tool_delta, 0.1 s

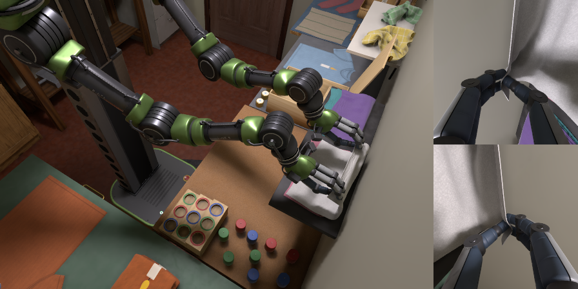R 306 695 352, 82 30 -49, 26 -95 -15, 0, tips 0 -2 146, 12 6 147, -12 7 147. L 401 694 509, 82 30 -49, -26 95 15, 0, tips 0 3 146, 12 -7 147, -12 -7 147. Base. Camera 1909, 0 81 59, 100 1 0

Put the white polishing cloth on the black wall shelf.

R500497504501500500500t500526483i500478488m500479489 L500503505500499500500t500473483i500521489m500521489 B500500500
